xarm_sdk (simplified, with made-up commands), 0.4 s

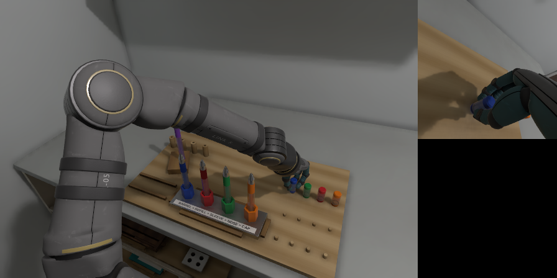R 525 -148 839, 0 0 -100, 86 -50 0, 10, tips 13 27 104, 20 51 105, 5 49 105. Base. Camera 23 -215 1354, 69 42 -59, 46 -89 -9
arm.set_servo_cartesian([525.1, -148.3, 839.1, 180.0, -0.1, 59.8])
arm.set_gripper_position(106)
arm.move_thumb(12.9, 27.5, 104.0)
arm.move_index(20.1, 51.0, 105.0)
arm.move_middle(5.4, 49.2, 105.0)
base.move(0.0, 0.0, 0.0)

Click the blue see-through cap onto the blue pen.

arm.set_servo_cartesian([505.5, -108.6, 892.5, 180.8, 0.4, 59.8])
arm.set_gripper_position(0)
arm.move_thumb(13.7, 37.5, 101.1)
arm.move_index(18.6, 45.9, 103.6)
arm.move_middle(4.7, 44.1, 102.8)
